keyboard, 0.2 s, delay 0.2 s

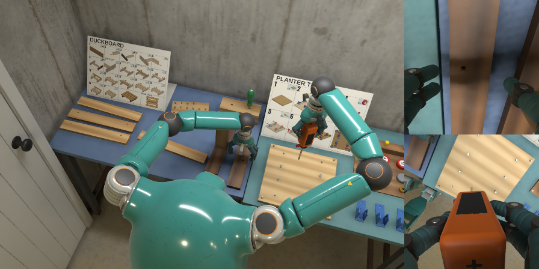R 366 1118 812, 0 100 -2, 96 1 28, 35, tips 0 -25 144, 12 27 146, -12 27 146. L 163 1422 923, 0 100 1, -96 0 28, 74, tips 0 46 146, 12 -45 147, -12 -45 147. Base. Camera 1483, -1 81 59, 100 1 0

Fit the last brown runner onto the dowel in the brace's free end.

R> x15 L> s1
